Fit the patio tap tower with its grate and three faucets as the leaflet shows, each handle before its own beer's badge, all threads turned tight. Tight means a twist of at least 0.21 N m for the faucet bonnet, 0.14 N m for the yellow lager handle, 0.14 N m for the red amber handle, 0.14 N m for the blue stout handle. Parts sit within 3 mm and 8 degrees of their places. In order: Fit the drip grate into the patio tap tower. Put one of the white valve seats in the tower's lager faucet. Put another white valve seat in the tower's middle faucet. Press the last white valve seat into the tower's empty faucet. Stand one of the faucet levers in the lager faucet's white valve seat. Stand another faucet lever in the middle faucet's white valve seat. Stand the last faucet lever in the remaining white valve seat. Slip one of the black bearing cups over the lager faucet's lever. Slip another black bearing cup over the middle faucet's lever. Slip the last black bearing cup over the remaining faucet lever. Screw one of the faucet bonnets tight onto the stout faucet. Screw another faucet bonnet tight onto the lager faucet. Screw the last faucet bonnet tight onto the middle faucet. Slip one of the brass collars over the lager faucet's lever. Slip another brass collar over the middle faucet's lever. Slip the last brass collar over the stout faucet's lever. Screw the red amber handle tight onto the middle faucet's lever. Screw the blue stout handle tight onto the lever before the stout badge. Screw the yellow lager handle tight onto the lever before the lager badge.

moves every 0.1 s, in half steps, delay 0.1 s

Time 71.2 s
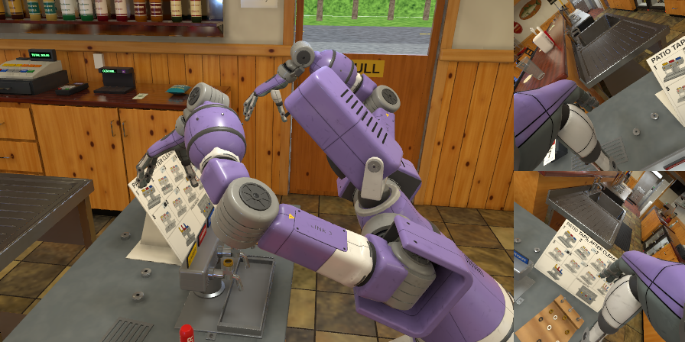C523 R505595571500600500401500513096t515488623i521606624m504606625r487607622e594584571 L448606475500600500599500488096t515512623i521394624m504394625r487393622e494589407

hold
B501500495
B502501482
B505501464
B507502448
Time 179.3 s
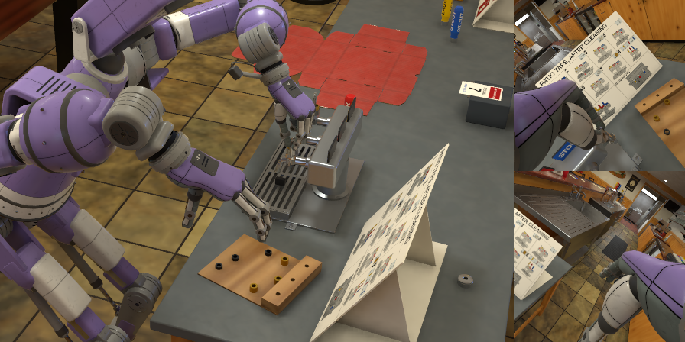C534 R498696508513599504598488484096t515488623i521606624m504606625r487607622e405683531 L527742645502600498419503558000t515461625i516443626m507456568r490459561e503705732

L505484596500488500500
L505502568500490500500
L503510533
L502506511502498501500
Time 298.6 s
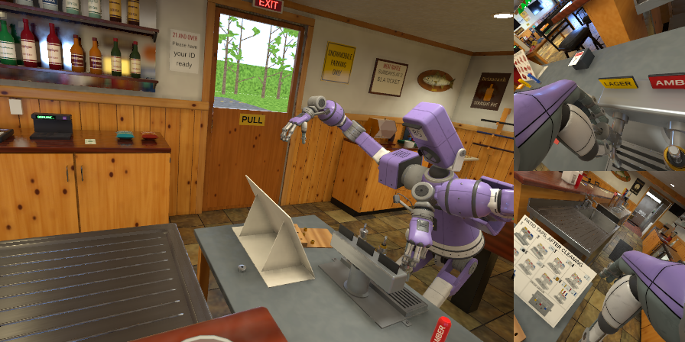C518 R551568583493599488418488445096t515488623i521606624m504606625r487607622e634555629 L634629446500600502545498589023t515476624i525438626m505438625r490459557e700564418

L497500504500622500500
L500500504500612500500e586534487
L500500504501602502500
L500500504501598502500
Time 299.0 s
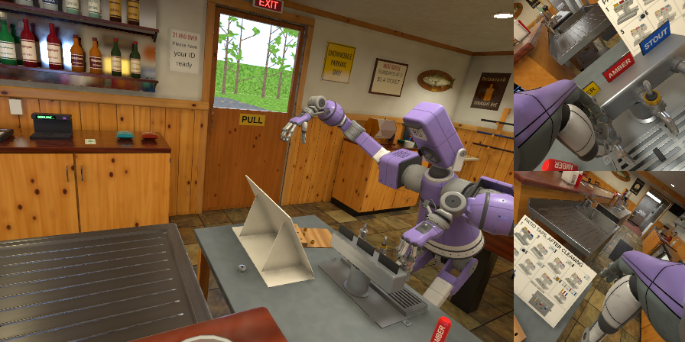C518 R551568583493599488418488445096t515488623i521606624m504606625r487607622e634555629 L634629447502600501597498525023t515476624i525438626m505438625r490458556e721574412

L500500504503594501500
L499500503500592500500
L500500504500596500500e472530494
L502500504500602500500e452542494
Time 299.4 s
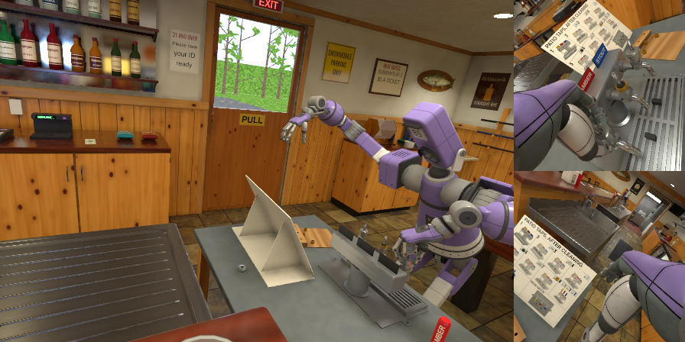C518 R551568583493599488418488445096t515488623i521606624m504606625r487607622e634555629 L634629447502600500592499460023t515476624i525438626m505438625r490458556e724578411

L502500504502610499500
L502500504500618500500
L504500503500622500500
L504500503500626500500e395498524
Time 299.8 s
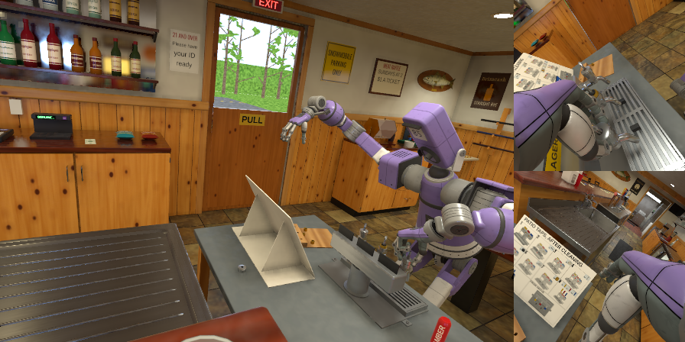C518 R551568583493599488418488445096t515488623i521606624m504606625r487607622e634555629 L634629447501600499539499408023t515476624i525438626m505438625r490458556e712584411

L504500503500626500500e397486532
L504500500497624499500
L504500500497626499500e411488540
Re500502500 L502500499497626499500e422462546
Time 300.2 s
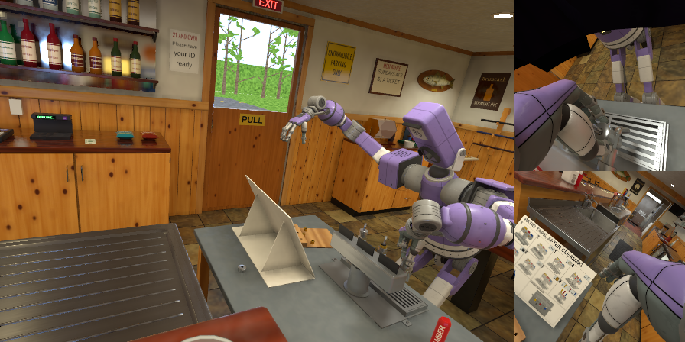C518 R551569583493599489418488445096t515488623i521606624m504606625r487607622e634555629 L635629447499600500454499411023t516476624i525438626m505438625r490458556e692584417

L502500499497628499500e438428549
L501500497497628499500t499473492r500499499e450414551
L501500497497612499500e470436538
L501498497497596499500
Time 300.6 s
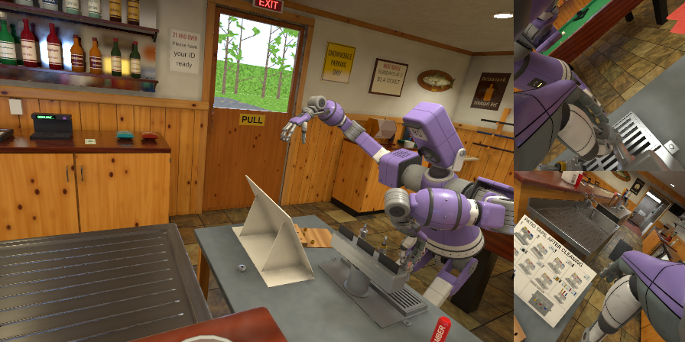C518 R551568583493599489418488445096t515488623i521606624m504606625r487607622e634555629 L635629447499600501402499478023t517476624i525438626m505439625r490457556e679573426

L501500497497562499500
L499500498497530499500
hold
hold
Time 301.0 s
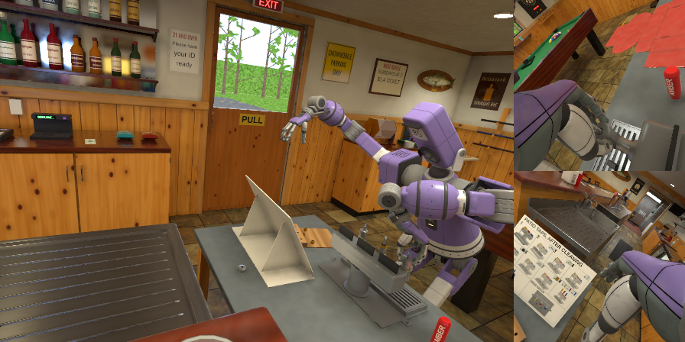C518 R551568583493599488418488445096t515488623i521606624m504606625r487607622e634555629 L635629447499600501403499525023t516476624i525438626m505438625r490457556e677569428

Lt499483495i497510497m500507497
Lt500496499i499502499m500502499
Lt500501500i500499500m500499500
Lt500501500m500499500
L502500499t500502500i500499500m500499500
L502500499498500501500t500502500i500498500m500498500
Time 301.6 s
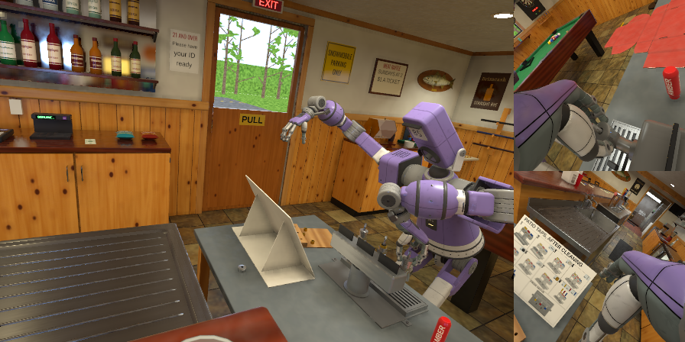C518 R551568583493599488418488445096t515488623i521606624m504606625r487607622e634555629 L635629447500600500403499525027t516478624i525435626m505436626r490457556e677569428

Lt499504500i500492500m500493500r500501502e501492502
Lt499502500i499494500r500501505
Lt499500500m501496500r500501506
Lt499497500i499500499r500501505
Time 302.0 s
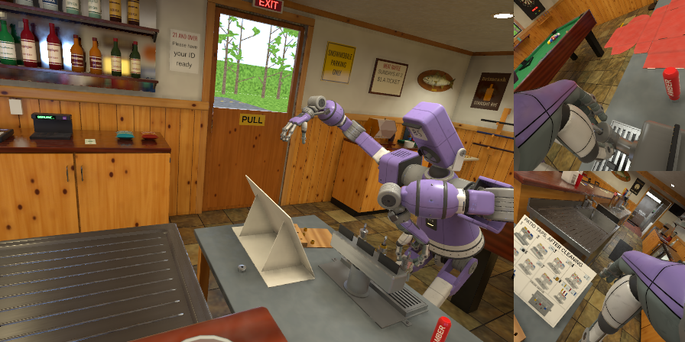C518 R551568583493599488418488445096t515488623i521606624m504606625r487607622e634555629 L635629447499600500403499525036t516481624i525429626m505430625r490458558e677568429

L500500500500486500500r500501505
L500500500500444500500t500497500r500502504
L499500503500404500500r500501503e514508488
L499500503500382500500
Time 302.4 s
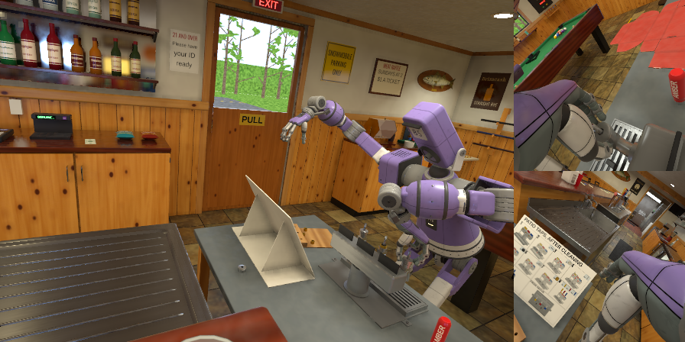C518 R551569583493599488418488445096t515488623i521606624m504606625r487607622e634555629 L635629447499600499401499511035t515479625i524429625m506429626r490459565e677569428

L499500503500378500500e541506471
L500500500500378500500
L500500500500378500500t501498500e572502460
L499500503500380500500
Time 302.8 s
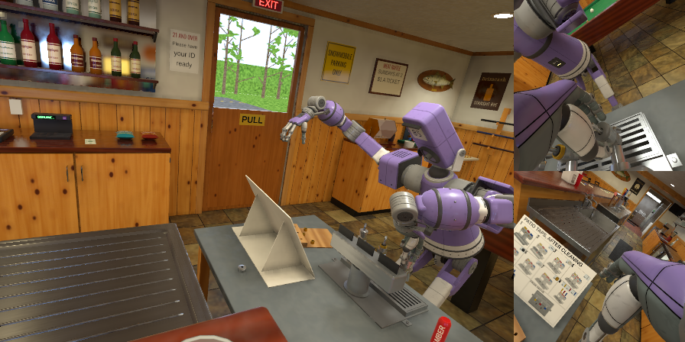C518 R551569583493599488418488445096t515488623i521606624m504606625r487607622e634556629 L635629447500600498425499433034t515478625i524429625m506429626r490460566e684570423

L498500501500378500500t501497500
L498500501503376501500t501497499
L498498501501378502500e609520467
L498498501501378502500
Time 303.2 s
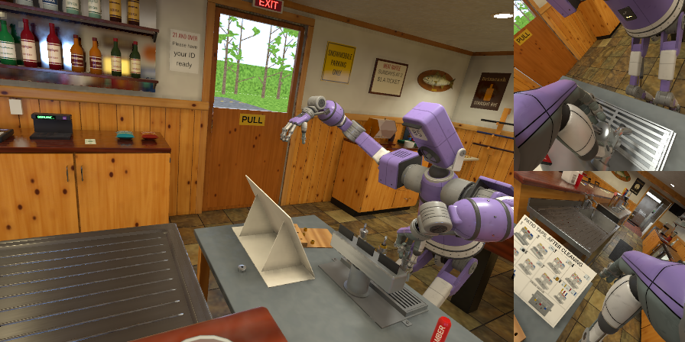C518 R551569583493599488418488445096t515488623i521606624m504606625r487607622e634555629 L635629447501600498489498401034t515478625i524429625m506429626r490460566e702571415

L498498501501384502500
L498498501502396504500
L498498501502406504500t501498500
L498500501501408502500e539514497
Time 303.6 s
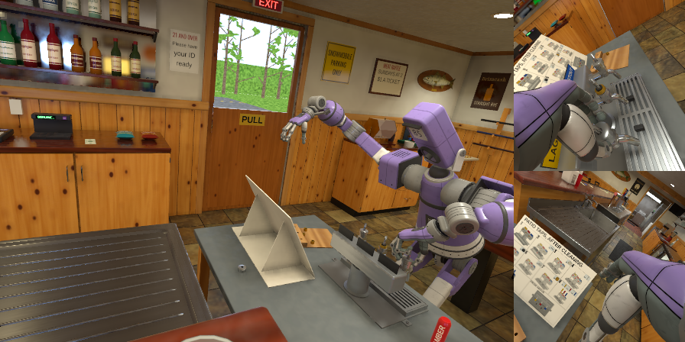C518 R551568583493599488418488445096t515488623i521606624m504606625r487607622e634555629 L634629447502600499572498431033t515477624i524429625m506429626r490460566e720573412

L499500503500412500500e524526494
L500500500500412500500e506530495
L499498498498404501500e483534493
L499500498498394501500t501498500
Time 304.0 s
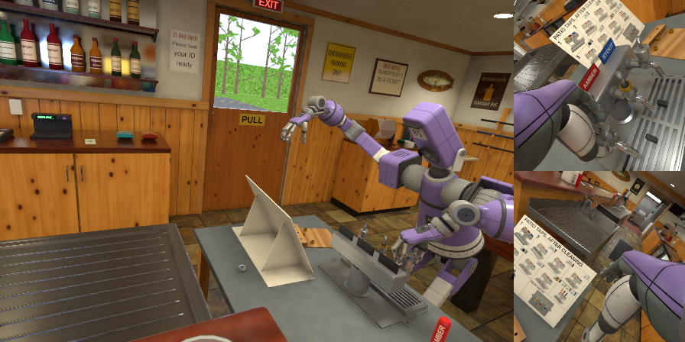C518 R551569583493599488418488445096t515488623i521606624m504606625r487607622e634556629 L634629447502600501599498486033t515477624i524429625m506429626r490460566e725577411

L496498497497398504500t500499500
L496500497496410502500
L497498499498436501500t500499500
L500498500498470501500t500499500
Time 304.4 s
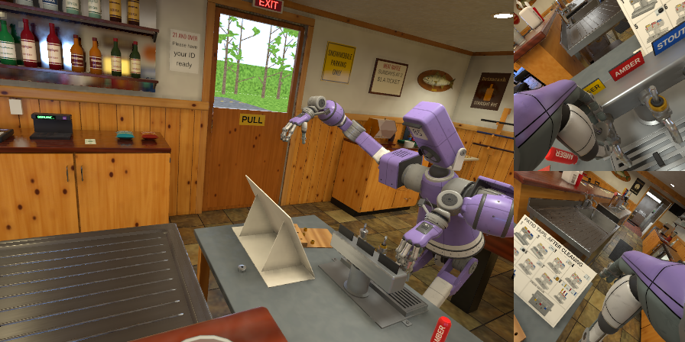C518 R551569583493599488418488445096t515488623i521606624m504606625r487607622e634555629 L634629447501600502585499553033t515477624i524429625m506429626r490460566e715578411

hold
L500500500
Lm500501500
Lt500499500i500504500m500505500
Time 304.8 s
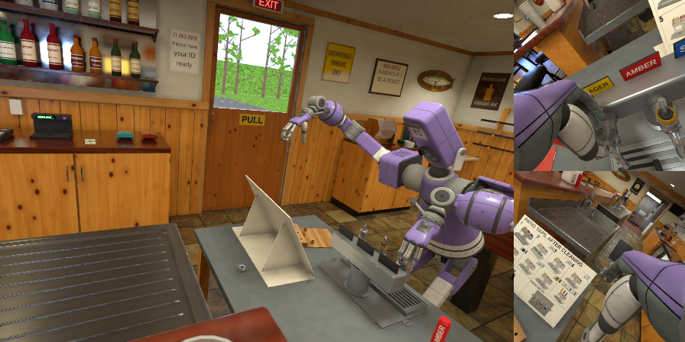C518 R551568583493599488418488445096t515488623i521606624m504606625r487607622e634555629 L634629447500600501577499564033t515477625i524429625m506429626r490460566e711577412

Lm500505500
Lt500499500i500504500m500506500
Li500504501m500506500
Li500504501m500501500
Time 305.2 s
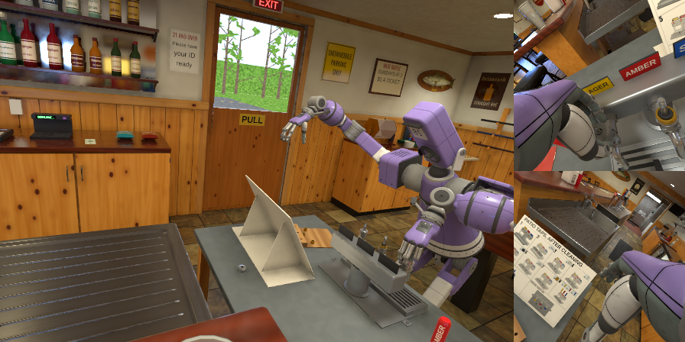C518 R551568583493599488418488445096t515488623i521606624m504606625r487607622e634555629 L634629447500600501577499564029t515478625i524433625m506434626r490460566e711577412

Li500505500
Li500507499
Lt500497499i500503499m500503499
L501502502502530499500t501487497i499506498m500507497r500500499
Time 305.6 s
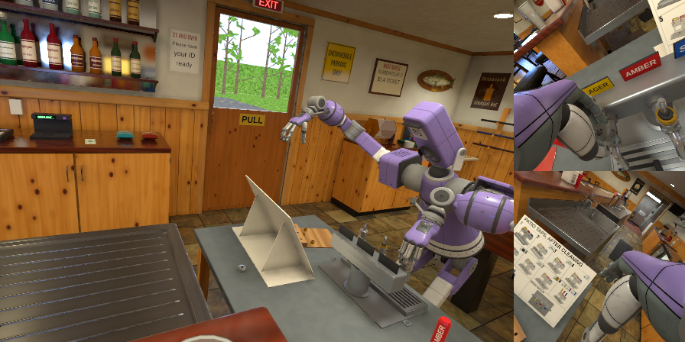C518 R551568583493599488418488445096t515488623i521606624m504606625r487607622e634555629 L634629447500600501577499564027t515478625i524437626m506435626r490460566e711577412

L499502503502576499500t502479495i498509497m500510496r500500497
L501500502500606500500i498509497
L502500504501610502500t502479495i498510497m499510496r500500497
L499500503501606502500t502477493i498512496m499512495r500500497
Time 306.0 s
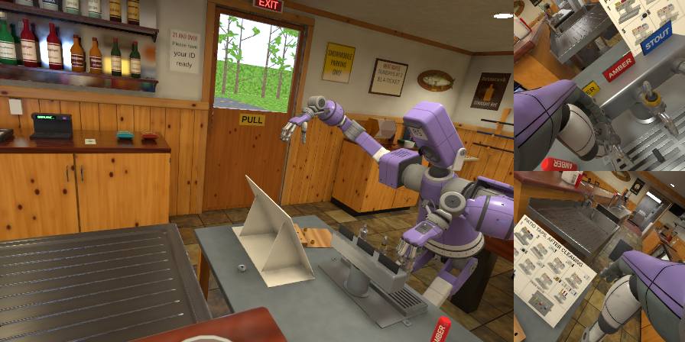C518 R551568583493599488418488445096t515488623i521606624m504606625r487607622e634555629 L634629447501600501597498526024t515476624i524438626m507436625r490460563e720581411

L499500503501600502500t502475492i497513496m499513495
L501500502501600502500t502474492r500500497
L501500502500604500500i497513495
L501500502500610500500r500499497
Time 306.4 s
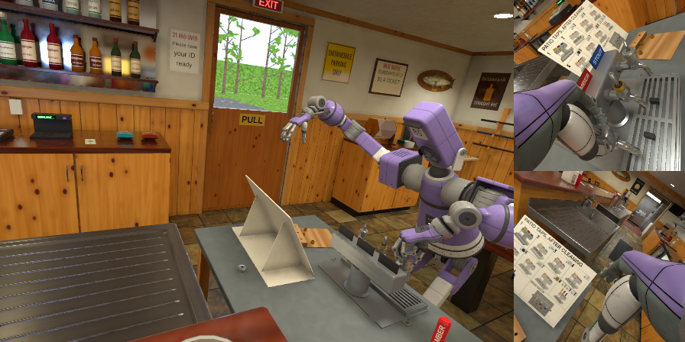C518 R551568583493599488418488445096t515488623i521606624m504606625r487607622e634555629 L634629447501600500590499456023t516475624i524438626m505437625r490460560e724584410

L501500502500618500500
L501500502500624500500
L501500502500624500500t500474491r500499499e397502518
L501500502499626498500
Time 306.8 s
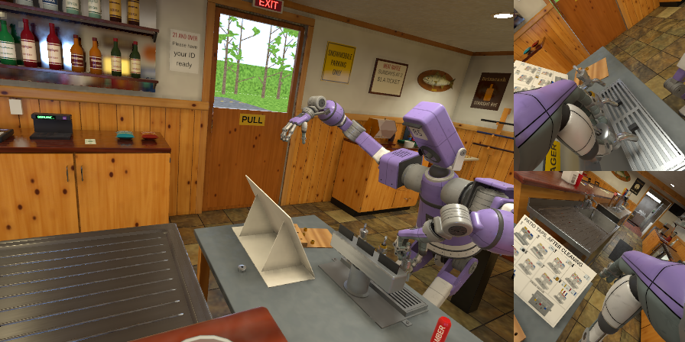C518 R551568583493599488418488445096t515488623i521606624m504606625r487607622e634555629 L635629448501600499531499405023t516476624i523438625m505437625r490459557e710586411

L503500501499626498500e392490535
L503500501499624498500r500499499
L501500502497612499500e419480538
L501500502497598499500e437462535
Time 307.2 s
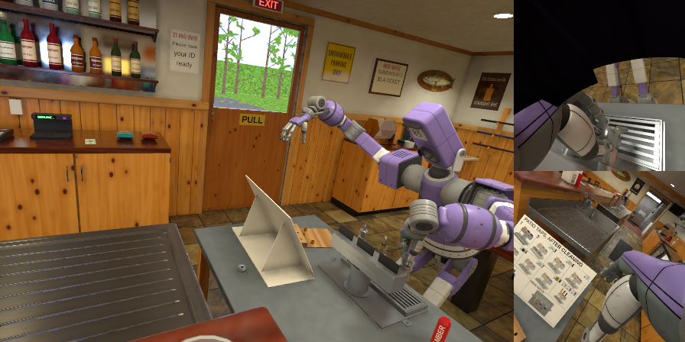C518 R551569583493599489418488445096t515488623i521606624m504606625r487607622e634556629 L635629447499600500448500414023t517476624i523438625m505437625r490458556e690585417

L501498502497566499500t497474492e461460525
L501498502497532499500
hold
hold
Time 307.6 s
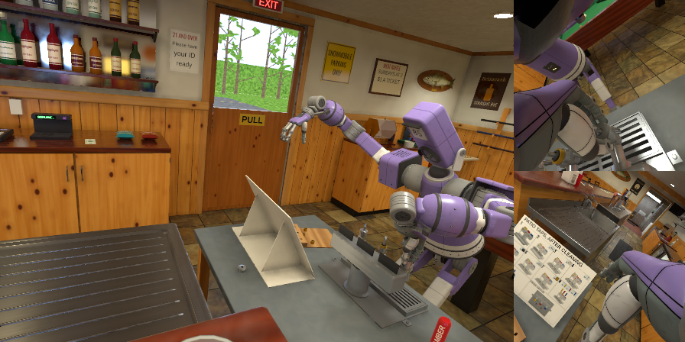C518 R551568583493599488418488445096t515488623i521606624m504606625r487607622e634555629 L635630447499600500414499448023t518476624i523438625m505438625r490457556e682580422

Re499500498 L499498503499506498500t496469490i498515495m501512495e494492505
L499498503499512498500t496466488i498517494m500513494e489488508
L501500502497514499500t496466487
L501500502497514499500e495484507
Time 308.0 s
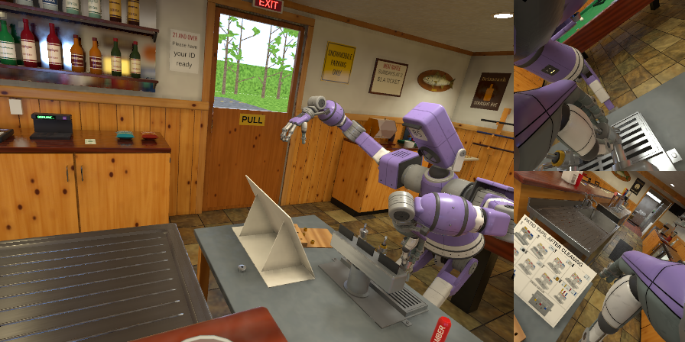C518 R551569583493599488418488445096t515488623i521606624m504606625r487607622e634555629 L635630447499600500412500452023t518476624i524438626m506438625r490457556e682579422

L501498502497514499500t496466487m500514494
L499498503497514499500e493484508
L499500503499514498500
L501500502500514500500e493482508
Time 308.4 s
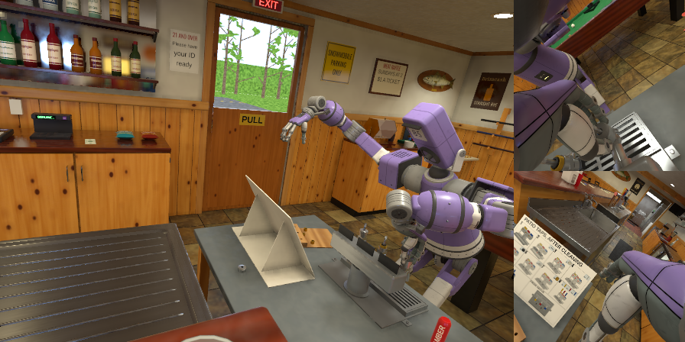C518 R551568583493599488418488445096t515488623i521606624m504606625r487607622e634555629 L635629447499600499409499459023t516475624i525438626m505438625r490457556e681576424

L502500504498514501500
L502498504497514499500e493484508
L501498502499514498500e489484510
L501500502499514498500
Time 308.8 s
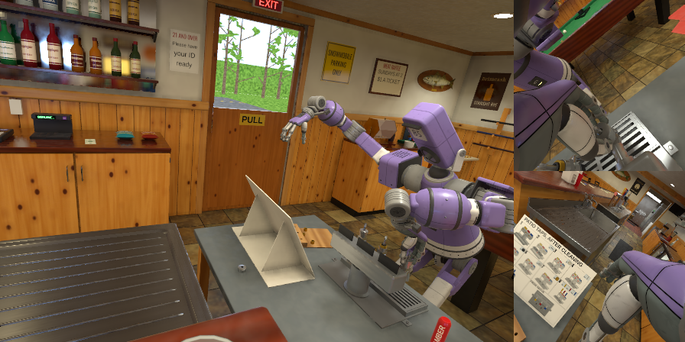C518 R551568583493599488418488445096t515488623i521606624m504606625r487607622e634555629 L635629447499600500406499467023t516475624i525438626m506438625r490457556e680573425

L502500504497514499500
L502498504497514499500
L501498502497516499500t495466487m500514493
L501500502498514501500
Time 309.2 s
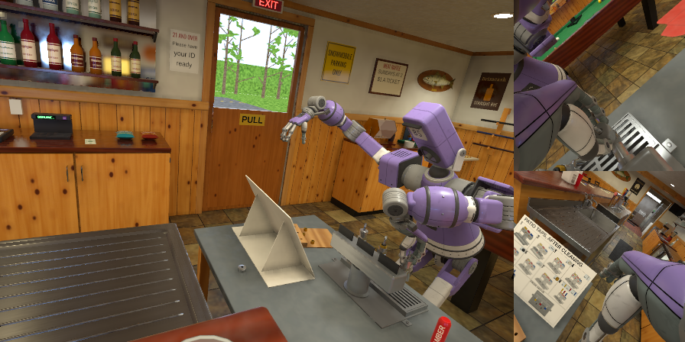C518 R551569583493599488418488445096t515488623i521606624m504606625r487607622e634555629 L635629447499600500403499475023t517475624i525438626m505438625r490457556e679572426

L502500504498514501500e496494505
L501498502499514498500
L501498502499514498500
L501500502497512499500
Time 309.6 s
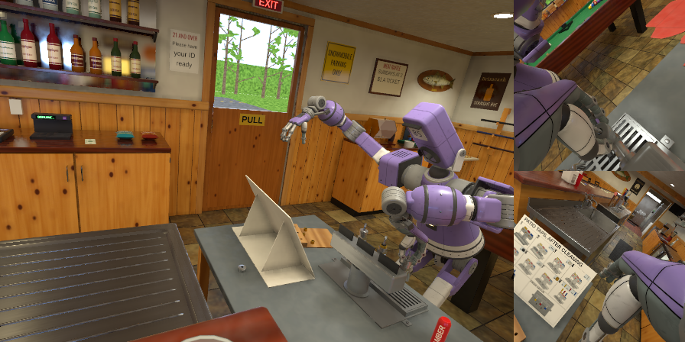C518 R551569583493599488418488445096t515488623i521606624m504606625r487607622e634555629 L635630447499600500402499483023t517476624i525438626m506438625r490457556e678571426

hold
hold
hold
L501498502500506500500e497492504
